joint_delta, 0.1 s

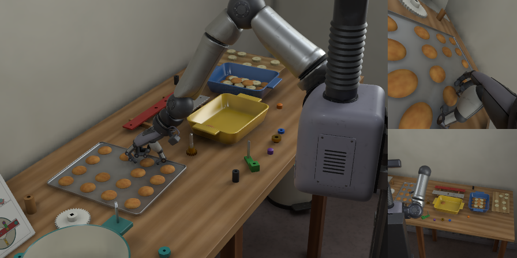R joints 132 14 10 107 27 12 -46, 540 -134 3, 0 0 -100, 99 16 0, 32, tips 13 8 91, 13 70 92, 6 36 62, -8 34 55. Torso joints 747. Base. Camera 17 1021 822, 27 -83 -49, -95 -30 -3

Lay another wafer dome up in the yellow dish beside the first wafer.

R496501501499498501499493t501505499i501495499m500500499r500500500
